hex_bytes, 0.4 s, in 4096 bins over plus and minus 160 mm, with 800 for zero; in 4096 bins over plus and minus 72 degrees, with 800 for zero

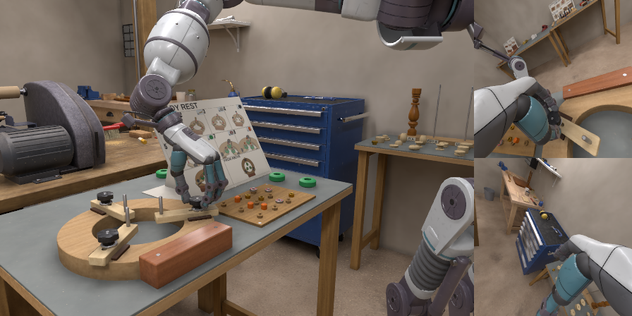R 533 -200 1516, 0 100 0, -5 0 100, 119, tips 21 -14 152, 30 130 154, 6 130 155. L -92 291 801, 0 100 2, -95 0 30, 30, tips 20 -31 153, 34 -81 155, 8 -82 154. Base. Camera 373, 0 24 97, 100 0 0

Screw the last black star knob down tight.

8008008008008008000008008008008008008008008008007FF8038048047FDCFCDF8800800800800800800800800800800800800
